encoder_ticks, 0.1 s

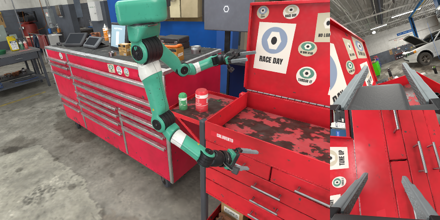R joints 46 3 68 -105 56 -4, 401 -331 144, 89 23 -38, -39 -2 -92, 80. L joints 14 36 65 -80 68 84, 563 115 491, 55 -80 23, -77 -60 -22, 80. Torso joints 508. Base. Camera -1 -1096 827, 5 89 -45, 99 -10 -8
2567,2085,2822,851,2686,2008,80,2212,2459,2792,1139,2821,3002,80,508,0,0,2048

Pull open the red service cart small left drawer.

2567,2077,2857,835,2693,2037,80,2212,2460,2811,1131,2818,3023,80,485,0,0,2048
